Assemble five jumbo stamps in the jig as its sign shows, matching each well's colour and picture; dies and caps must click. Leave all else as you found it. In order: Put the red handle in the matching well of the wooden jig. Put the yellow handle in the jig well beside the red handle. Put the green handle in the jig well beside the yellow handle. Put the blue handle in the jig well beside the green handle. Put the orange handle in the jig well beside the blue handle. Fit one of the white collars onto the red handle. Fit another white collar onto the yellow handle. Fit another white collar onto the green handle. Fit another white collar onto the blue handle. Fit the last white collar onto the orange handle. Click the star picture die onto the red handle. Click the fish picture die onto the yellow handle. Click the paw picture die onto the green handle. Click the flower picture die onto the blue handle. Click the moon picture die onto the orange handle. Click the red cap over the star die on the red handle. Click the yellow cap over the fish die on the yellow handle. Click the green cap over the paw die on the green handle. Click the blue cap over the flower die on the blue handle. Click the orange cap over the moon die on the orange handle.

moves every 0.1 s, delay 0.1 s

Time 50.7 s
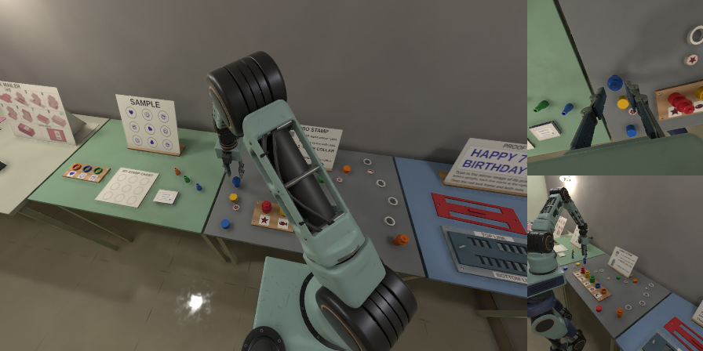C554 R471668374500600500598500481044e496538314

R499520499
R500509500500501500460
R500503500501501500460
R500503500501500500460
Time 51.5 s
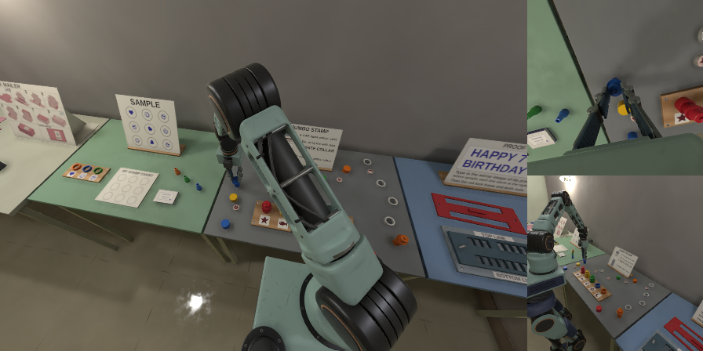C554 R471674373500600500598500481026e494542316

hold
hold
R500489500
R502477499
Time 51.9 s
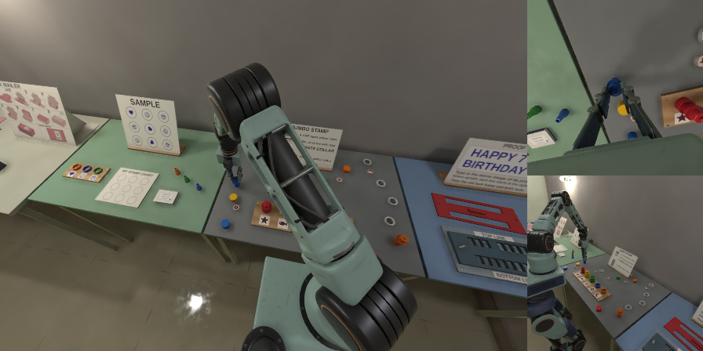C554 R471673373500600500598500480026e495541315

R515469493
R529468486
R540472481
R544479479
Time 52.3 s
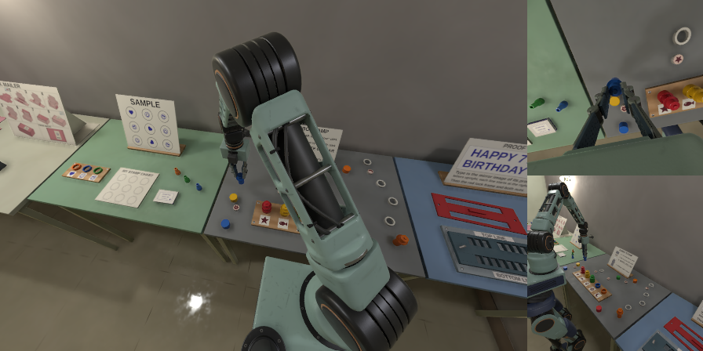C554 R482659368500600501598501480026e503527309

R546485478
R547487478
R548489478
R548490478
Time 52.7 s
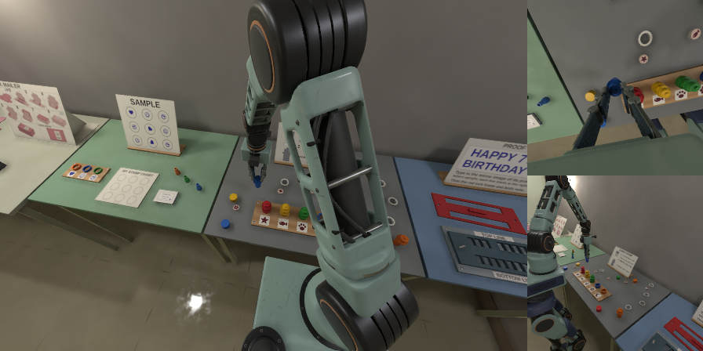C554 R502653358500600501598501481026e515516302

R548491477
R548493477
R549495477
R549496478
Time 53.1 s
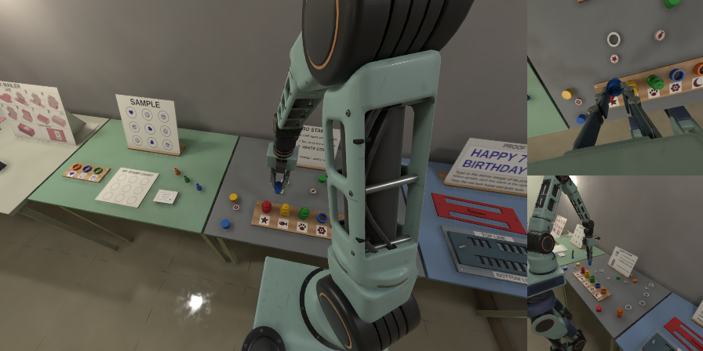C554 R523650348499600501598501480026e526509296

R548498477
R548500477
R549503477
R548506478
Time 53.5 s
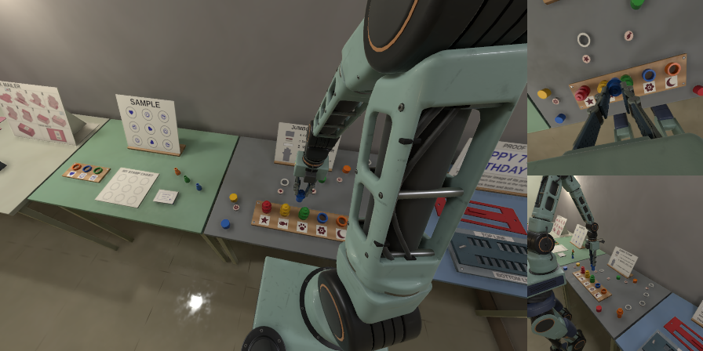C554 R544650338499600500598501481026e537505292

R547512478
R544518479
R533525485
R520528491
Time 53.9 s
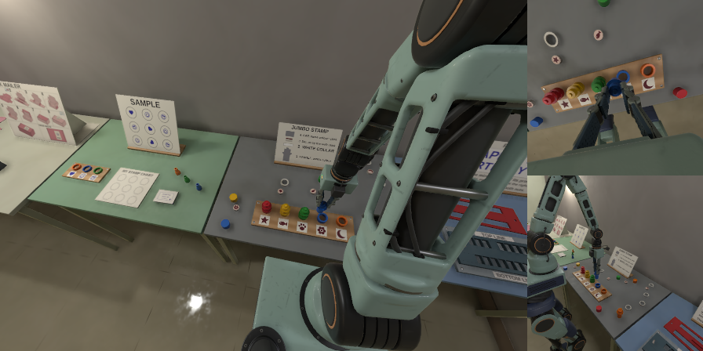C554 R562658329499600500598501481026e547508296

R510521495
R503510499
R500503500
hold
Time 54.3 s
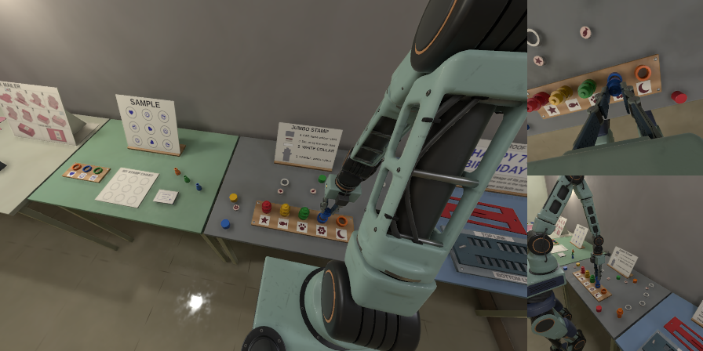C554 R565664328500600500598500480026e551511301

hold
R500500500
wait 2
R500504500500500500504
R499508499
R499510500
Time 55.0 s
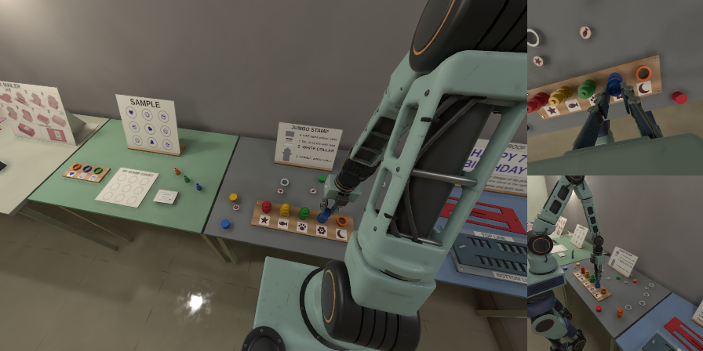C554 R565665328500600500598500480026e552512302

R500510500
R500511500
R500511500500501500518
R500508500
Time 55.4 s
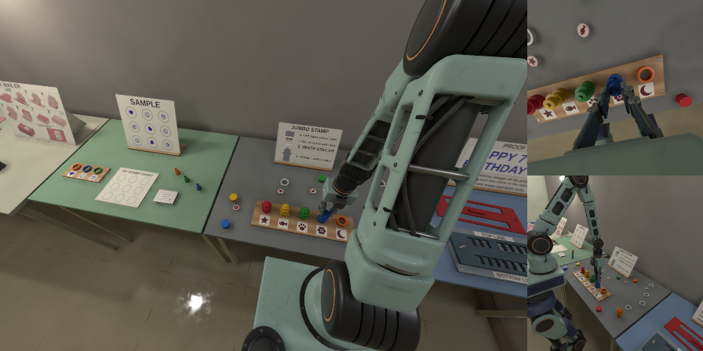C554 R564670328500600500598500480028e554516306

hold
hold
hold
hold
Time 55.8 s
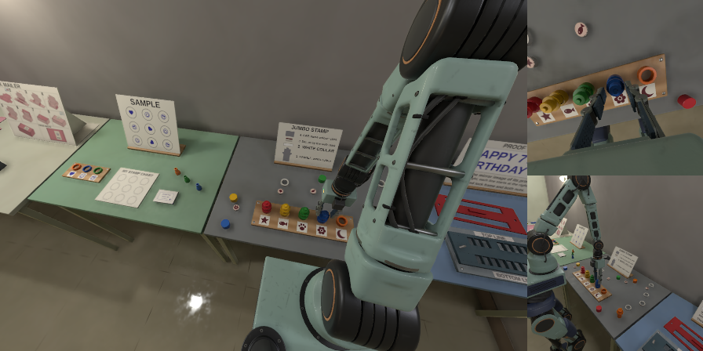C554 R564671328500600500598500480044e554516307

R500491500
R503482499
R516476494
R533475489e507484474
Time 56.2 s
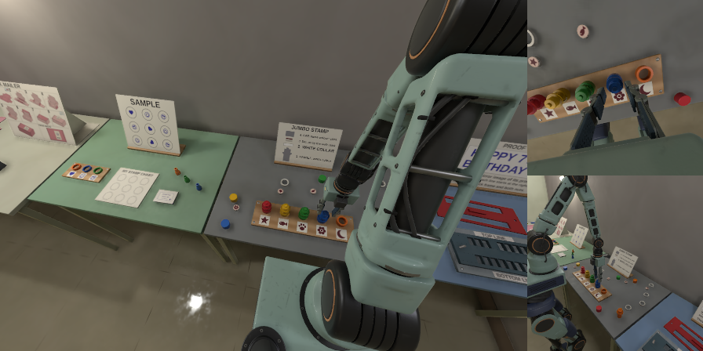C554 R567664327500600500598500480044e553512301

R544482485
R548491484
R551496484
R551499483
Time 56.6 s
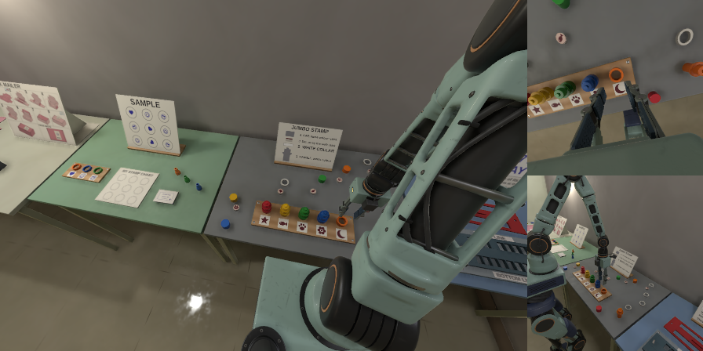C554 R588659320499600500598501480044e563509293

R550501483
R550503483
R551504483
R550505483
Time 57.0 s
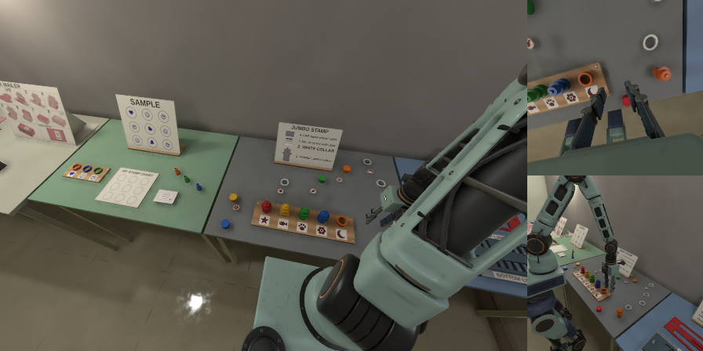C554 R609660312499600500598501480044e576512289

R551505483
R549507483
R543509485
R534510489
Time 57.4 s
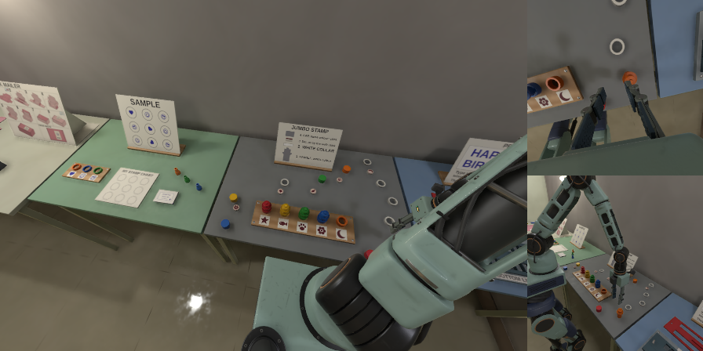C554 R630663305499600500598501480044e589518286

R520509494
R506507498
R500504500
R499502500500500499500
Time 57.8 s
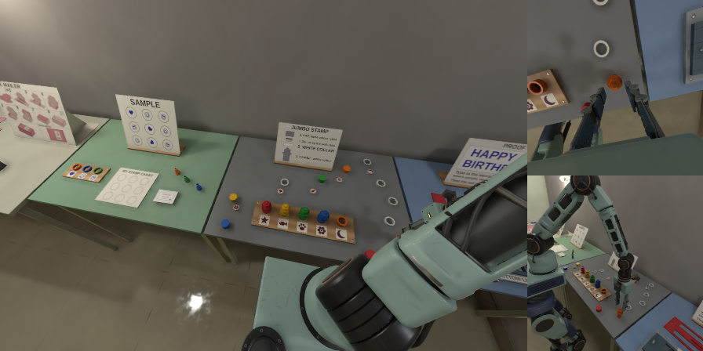C554 R636666303499600500598501480044e593521286

hold
hold
R500499501
hold
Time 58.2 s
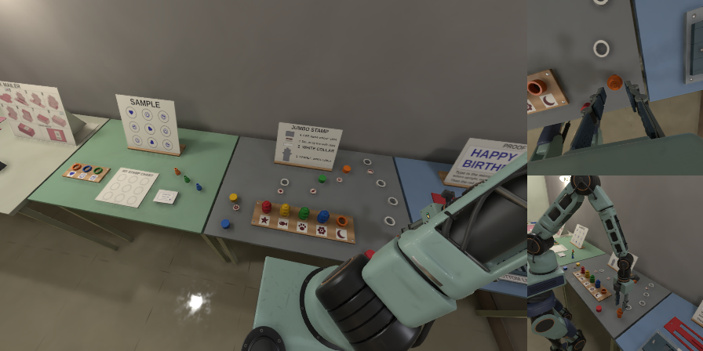C554 R635666303500600500598500480044e593521286

hold
hold
R500512500
R499523501
R499520501
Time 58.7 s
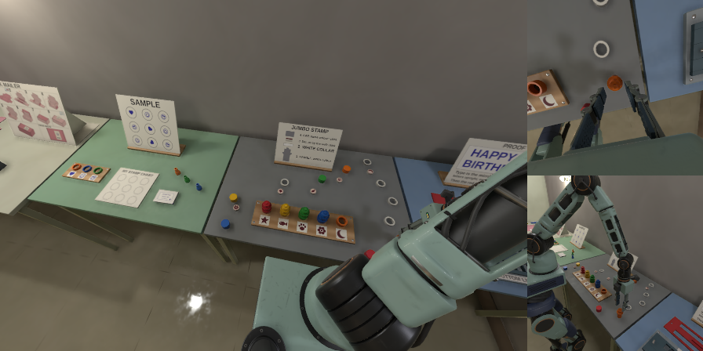C554 R635670303500600500598500480044e596524288

R500509500500499500460
R500503500500499500460
R500502500500500500460
R500501500500500500468
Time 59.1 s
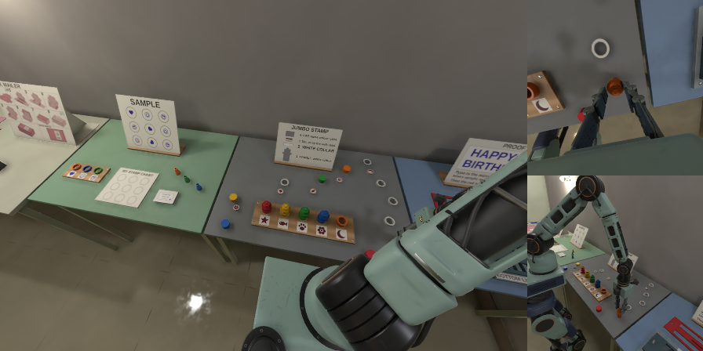C554 R635674304500600500598500481027e597526288

hold
hold
hold
hold
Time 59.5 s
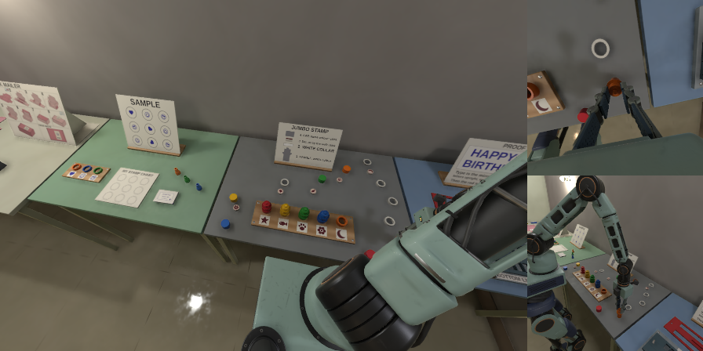C554 R635674304500600500598500481026e597526288

R500494500
R498486501
R485480506
R471478511
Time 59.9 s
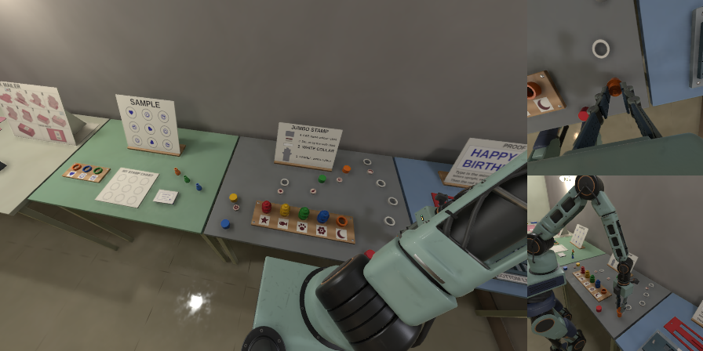C554 R634670304500600500598500481025e593522288

R462482515
R459487516
R457491517
R457492517
